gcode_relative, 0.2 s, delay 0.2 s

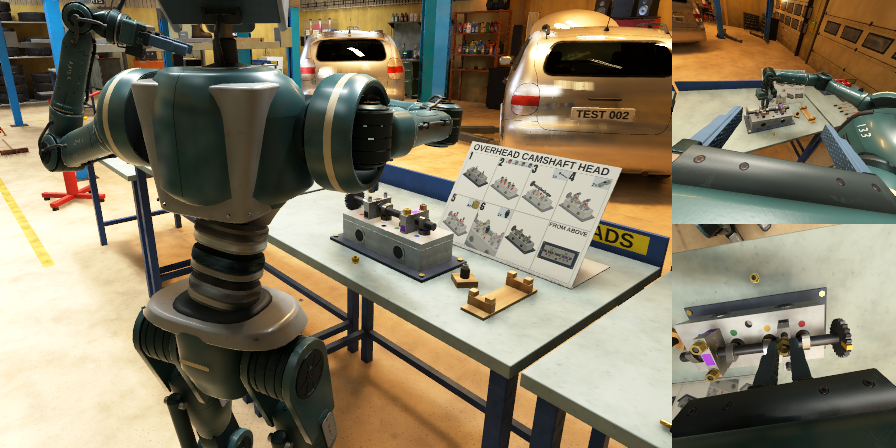R 557 -44 177, 0 0 -100, 35 94 0, 16. L 239 270 531, 55 -77 -31, -81 -58 0, 110. Base. Camera -661 -530 554, 84 41 -35, 43 -90 -1

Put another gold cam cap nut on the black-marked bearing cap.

T1 G91 G1 X-0.4 Y0.9 Z-5.0 A0.0 B0.0 C0.0 S7.2
